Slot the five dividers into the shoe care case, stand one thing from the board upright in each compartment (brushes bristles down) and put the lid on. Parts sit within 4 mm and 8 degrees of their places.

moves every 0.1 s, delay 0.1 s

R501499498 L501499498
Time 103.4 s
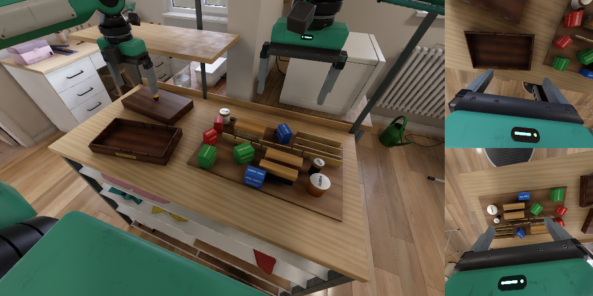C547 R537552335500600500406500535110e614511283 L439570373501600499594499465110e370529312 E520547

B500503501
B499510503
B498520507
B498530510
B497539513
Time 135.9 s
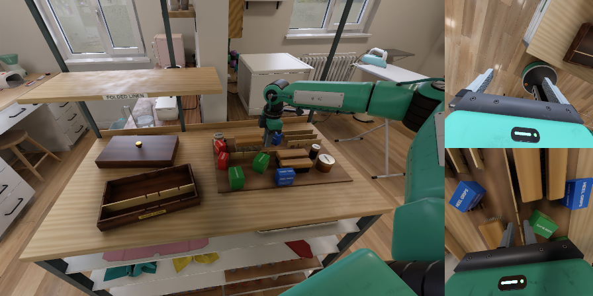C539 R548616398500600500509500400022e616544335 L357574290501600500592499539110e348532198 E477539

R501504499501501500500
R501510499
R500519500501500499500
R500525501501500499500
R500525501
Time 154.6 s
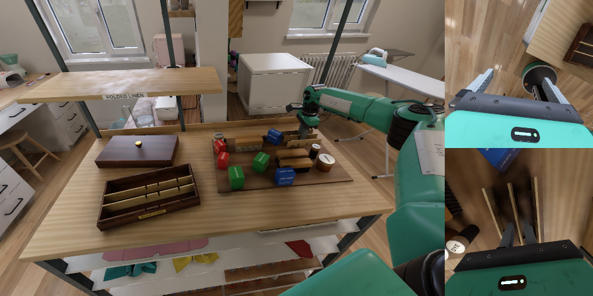C539 R597630427501600500490500599022e616558337 L357573290501600500592499539110e348532198 E477539

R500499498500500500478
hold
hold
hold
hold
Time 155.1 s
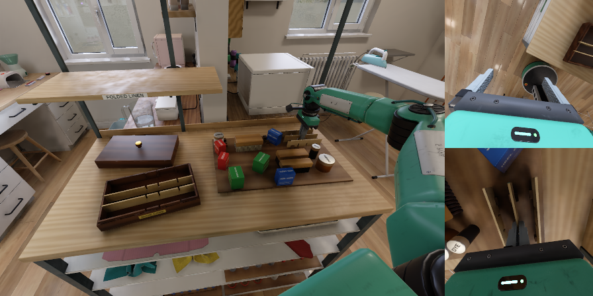C539 R597630427501600500490500599003e616558337 L357573290501600500592499539110e348532198 E477539

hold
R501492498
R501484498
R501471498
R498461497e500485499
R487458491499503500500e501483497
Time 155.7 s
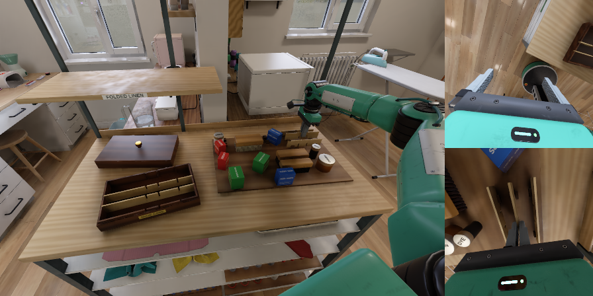C539 R597622427501600500490500599004e617554335 L357573290501600500592499539110e348532198 E477539

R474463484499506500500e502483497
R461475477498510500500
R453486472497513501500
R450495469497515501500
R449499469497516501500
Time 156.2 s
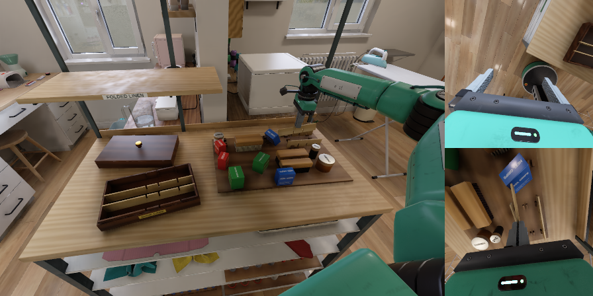C539 R580609417501600498506502600002e620549334 L357573290501600500592499539110e348532198 E477539

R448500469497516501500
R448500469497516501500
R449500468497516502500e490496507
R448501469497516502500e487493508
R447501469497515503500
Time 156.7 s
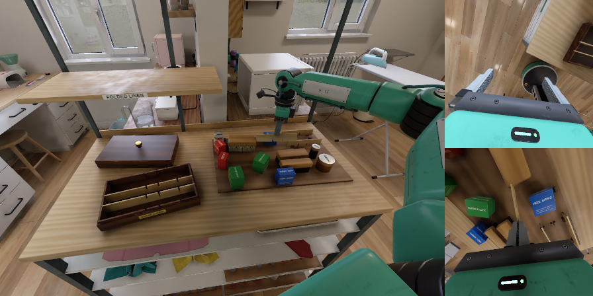C539 R555608402500600494535506594003e616547336 L357573290501600500592499539110e348532199 E477539

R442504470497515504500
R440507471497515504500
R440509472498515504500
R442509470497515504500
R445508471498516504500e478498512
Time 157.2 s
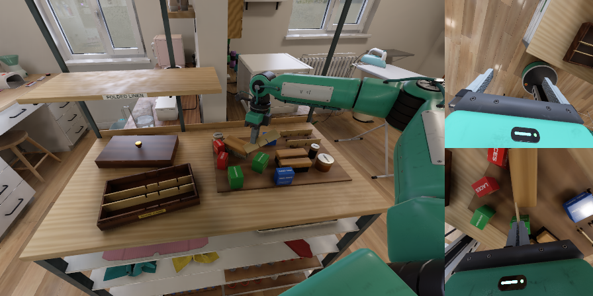C539 R527608387495599491559510580003e606546342 L357573290501600500592499539110e348531199 E477539

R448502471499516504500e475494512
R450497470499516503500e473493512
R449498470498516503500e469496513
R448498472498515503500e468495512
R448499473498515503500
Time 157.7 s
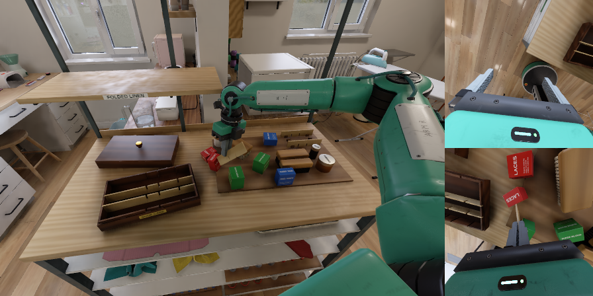C539 R499610372487599491578516560002e593543348 L357573290501600500592499539110e348532198 E477539

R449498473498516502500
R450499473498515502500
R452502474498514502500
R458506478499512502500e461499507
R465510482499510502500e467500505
